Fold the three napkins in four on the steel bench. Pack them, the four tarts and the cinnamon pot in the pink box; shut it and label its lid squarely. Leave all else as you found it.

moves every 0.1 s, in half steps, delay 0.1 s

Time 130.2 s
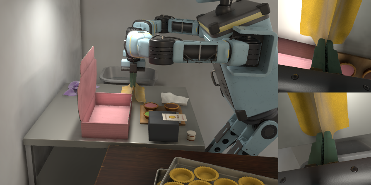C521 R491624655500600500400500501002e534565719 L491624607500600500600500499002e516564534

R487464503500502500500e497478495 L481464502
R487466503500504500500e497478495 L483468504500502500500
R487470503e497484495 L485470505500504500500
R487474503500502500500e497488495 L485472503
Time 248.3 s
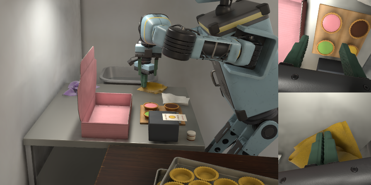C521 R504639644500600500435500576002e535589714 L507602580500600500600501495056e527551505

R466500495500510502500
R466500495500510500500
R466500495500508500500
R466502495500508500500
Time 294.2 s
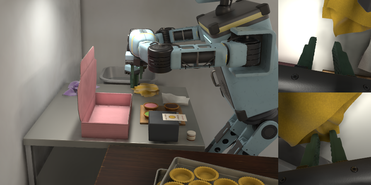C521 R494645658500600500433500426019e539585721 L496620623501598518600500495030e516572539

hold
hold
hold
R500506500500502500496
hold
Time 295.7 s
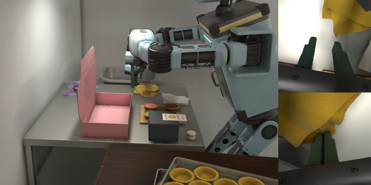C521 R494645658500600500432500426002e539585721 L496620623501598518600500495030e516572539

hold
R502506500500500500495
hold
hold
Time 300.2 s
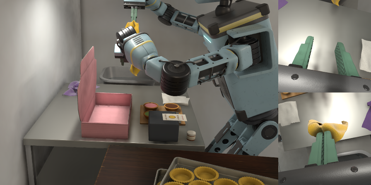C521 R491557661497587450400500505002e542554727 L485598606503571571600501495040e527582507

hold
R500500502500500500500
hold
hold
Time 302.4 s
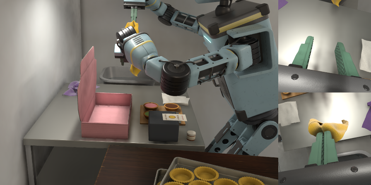C521 R491558661498587450400500505002e542554727 L485597607503570571600500495040e527582507

L476498554519514496500e481516549
L472498561521514496497e481516559
L470496569523514497500e481520569
L472496574525516497500e481520578
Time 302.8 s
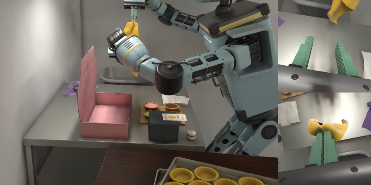C521 R491557661498587450400500505002e542554727 L479596621514557581599499483037e522586521

L473498574523514497500
L476496571521512498500
L484500564515508499500
L489502557511506498500
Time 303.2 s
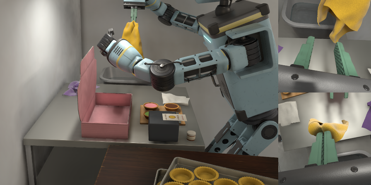C521 R490558661498587450400500505002e542554727 L475596634523545586597500474037e519588535

L497504551
L504510548
L509516545
L511520543
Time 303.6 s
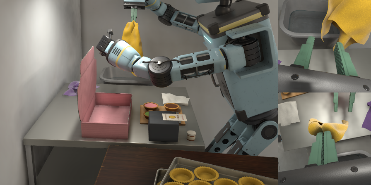C521 R491558661498587450400500505002e542554727 L475598645525542587596500472037e519588547

L510522539
L511522535e504504519
L510520527
L508512518
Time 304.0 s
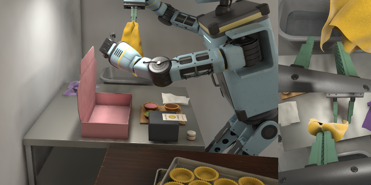C521 R491557661498587450400500505002e542554727 L478603654525542587596500473037e519590553

L504508509
hold
hold
hold
L500500500500500500492
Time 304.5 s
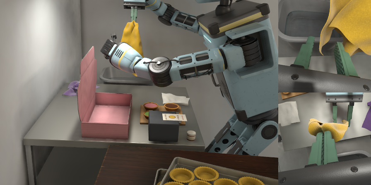C521 R491558661498587450400500505002e542554727 L478604655525542587596500473037e520590554

hold
hold
hold
L500500500500500500493
hold
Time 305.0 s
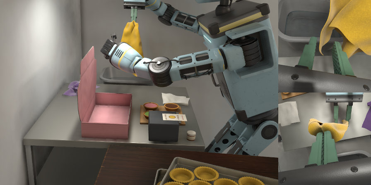C521 R491558661498587450400500505002e542554727 L478604655525542587596500473029e520590554

hold
hold
L500500500500500500493
hold
hold
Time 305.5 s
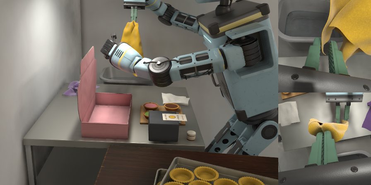C521 R491558661498587450400500505002e542554727 L478604655525542587596500473015e520590554

hold
L500500500500500500494
hold
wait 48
L500500500500500500495
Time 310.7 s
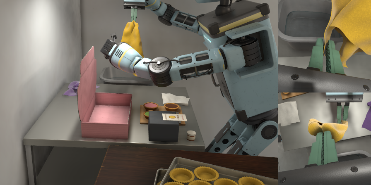C521 R491558661498587450400500505002e542554727 L478604655525542587596500473007e520590554

hold
hold
hold
hold
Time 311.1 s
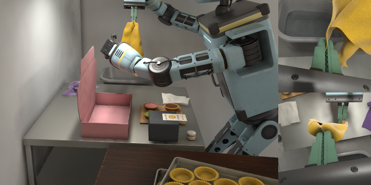C521 R491558661498587450400500505002e542554727 L478604655525542587596500473002e520590554

hold
R496504499502500500500 L499494485496498501500
R492506500504500499500 L496490472489496502500
R490508500506500499500 L494484460485496505500
R487510501508500500500 L494482454481496504500
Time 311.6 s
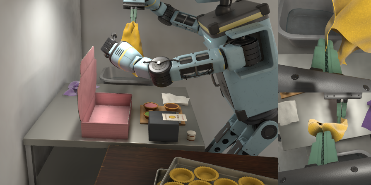C521 R489558661498588452400500504002e541554726 L478602652523547585597500475002e519588549

R487514503510500500500 L493478447477494503500
R485516503510500500500 L492476443476494505500e491456459
R483516502510500500500 L492476443476494505500e493452459
R483516502512502501500 L492476445474494505500
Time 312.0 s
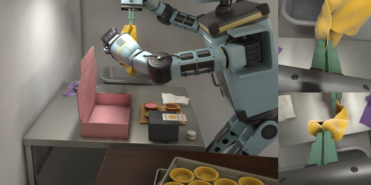C521 R486562662498591458400500504002e539553724 L476597640517561577598500479002e517579540

R484516500512502501500 L493476449474494505500
R485516501510500500500 L494474454476494505500
R485518503511500498500 L495478458477494503500
R485520503511500498500 L494476462477496503500
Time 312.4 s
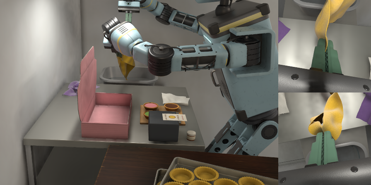C521 R483565662498594465400499505002e537553721 L474593630512573567599500483002e516573536

R485522501512500501500e496486491 L494476464477496503500
R484524500512500501500e498480491 L494474464477494503500
R483524502512500501500e498486491 L494472462475494503500
R484526500512500501500 L494472462475494503500
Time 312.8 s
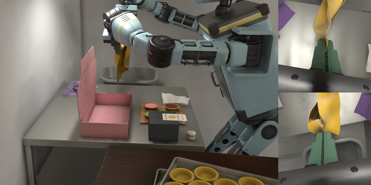C521 R480570663499596473400500504002e536550719 L473588622508584554599500487002e516564535

R484528500513500499500 L495476466475494501500
R483528502513502499500 L495474468475494501500
R485524503512502501500 L496476471477496503500
R487522501510500500500 L498476473479496504500
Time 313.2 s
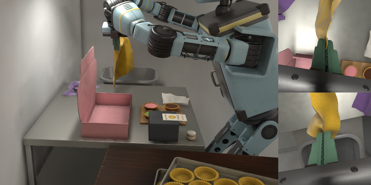C521 R476576663499599484400500505002e533550715 L471581614504593536600499492002e517553538

R490522500508500500500 L497480477483496502500
R490520500508500500500 L496482481485496501500
R492514500506500499500 L497488485488496499500
R494510501504500499500 L498490489492498500500
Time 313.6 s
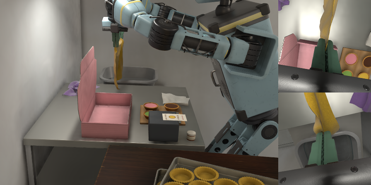C521 R474580663499599489400500505002e532551713 L471578609502597525600500494002e517549540

L499496496496498501500
hold
hold
hold
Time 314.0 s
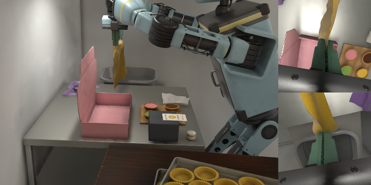C521 R473581663500600491400500504002e531551712 L470576608501598521600500496002e518548541

hold
hold
hold
hold
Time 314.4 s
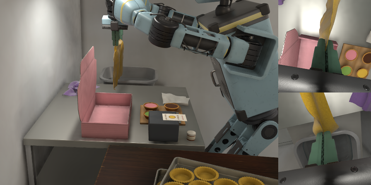C521 R473581663500600491400500505002e531551712 L470576608501598521600500495002e518548541

hold
hold
hold
hold
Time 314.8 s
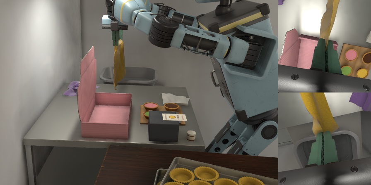C521 R473581663500600491400500505002e531551712 L470576608501598521600500495002e518548541

hold
hold
hold
hold
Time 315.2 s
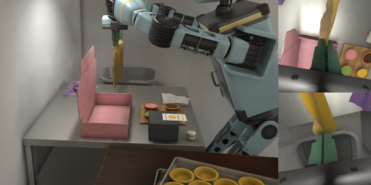C521 R473581663500600491400500505002e531551712 L470576608501598521600500496002e518548541

hold
hold
hold
hold
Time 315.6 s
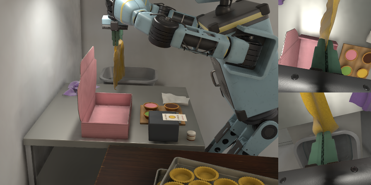C521 R473581663500600491400500505002e531551712 L470576608501598521600500496002e518548541

hold
hold
hold
hold
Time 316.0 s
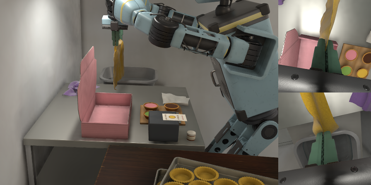C521 R473581663500600491400500505002e531551712 L470576608501598521600500496002e518548541

hold
R489504502 L490504498
R479510502 L480508498
R473518500 L473514500
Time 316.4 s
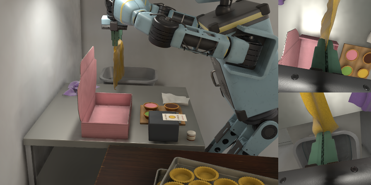C521 R471582663500600491400500504002e530551711 L468577608501598521600500495002e518548542

R473520502 L473518500
R479520502 L478520499
R487520501 L486520499e499504504
R498522502 L498520500e497504497
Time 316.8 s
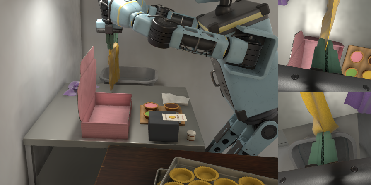C521 R467586663500600491400500504002e529553708 L464581608501598521600500495002e517549545

R506524501 L506522499e500508484
R514526501 L515526499e496514479
R520526500 L523526499
R527526500 L527526498
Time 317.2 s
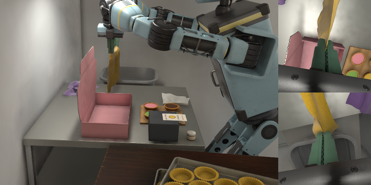C521 R468591663500600491400500505002e530555710 L466586608501598521600500496002e517551542

R529524500 L529524498
R529524500e515508526 L531524499
R531524501 L533524497
R535522499 L536522496
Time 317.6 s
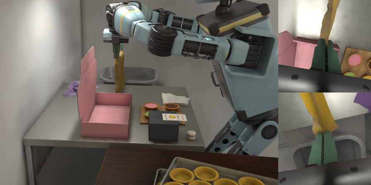C521 R475597663500600491400500505002e533559717 L473592608501598521600500496002e517556534

R537522498500500500500 L540522496
R539522498 L544522497
R541522499 L544522497
R541522501 L544522497
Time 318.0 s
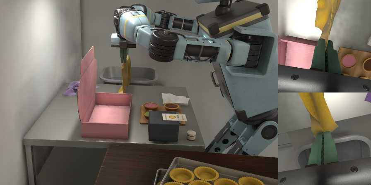C521 R483602663499600491400500505002e536561721 L481597607500598521600500496002e517559530

R541522501 L544522497e505506479
R541524499 L542524497
R539524498 L541524499
R539526498 L542526497
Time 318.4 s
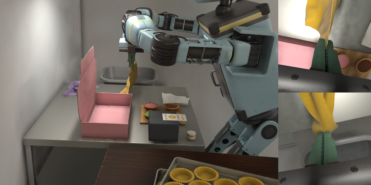C521 R492607662499600491400500504002e539564726 L490602607501598521600500496002e518561524

R539526500 L542524497
R539526500 L541526499
R539524500e517504518 L541526499498500500500
R539524498 L542526497
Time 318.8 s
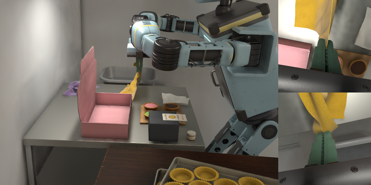C521 R501613662500600491400500504002e544567730 L501608606501598521600500496002e519565520

R539524498 L542526497
R539524498 L542524497
R539524500 L541524499e505506489
R541524501 L543524499
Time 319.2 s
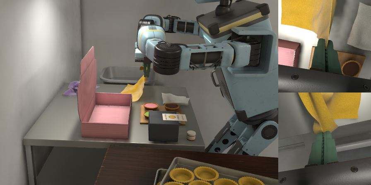C521 R510618661500600491400500505002e547569733 L510613606501598521600500495002e520568518

R543524499 L546524498
R546524498502500500500 L548526496
R548524498 L550524497
R545522500 L548522498
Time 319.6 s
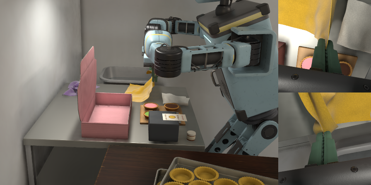C521 R518622661499600492400500504002e549571735 L519618605501598521600500496002e521570517

R541520501 L541520499
R531516501 L533516499
R523510499500500500500 L523512499
L513506499
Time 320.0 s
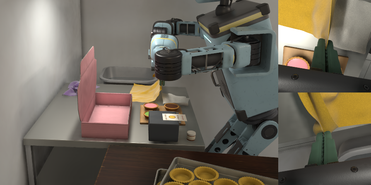C521 R526626661499600491400500505002e552573738 L527622605501598521600500495002e521573516

R504502501
hold
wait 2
R496502501 L492500498
R491502502 L484500500
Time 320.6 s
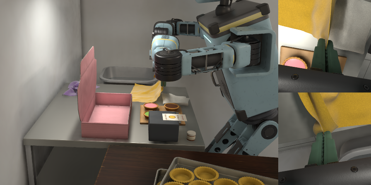C521 R527627661499600491400500504002e553573738 L528623605501598521600500495002e521573516

R487504503 L477502501
R485506505 L473502502
R485506505 L469504501
R483506504 L467504503
